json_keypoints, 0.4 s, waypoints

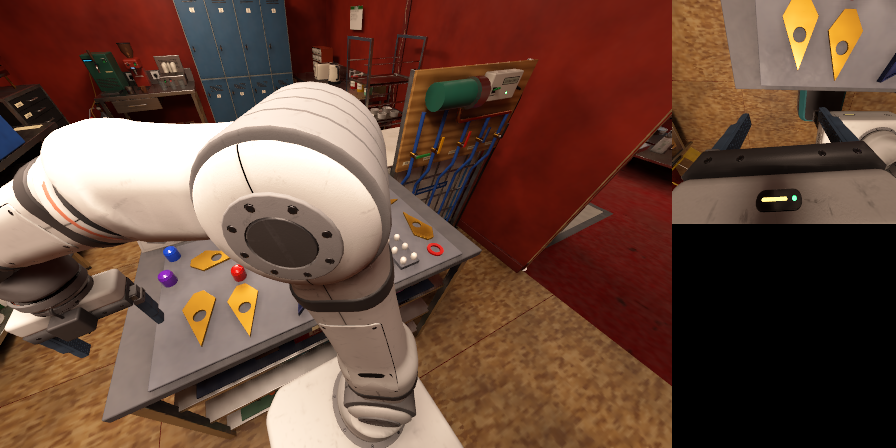R 306 378 1128, -1 0 -100, 9 -100 0, 98. Base. Camera -2 114 1529, 66 -32 -68, -44 -90 0
{"arm": {"points": [306.6, 378.1, 1247.9, 300.6, 437.0, 1128.0, 310.8, 319.4, 1127.8]}, "base": [0.0, 0.0, 0.000]}

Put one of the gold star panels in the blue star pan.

{"arm": {"points": [400.6, 348.7, 1131.7, 386.8, 406.2, 1011.7, 414.8, 291.5, 1011.7]}, "base": [0.2, 0.0, 0.000]}
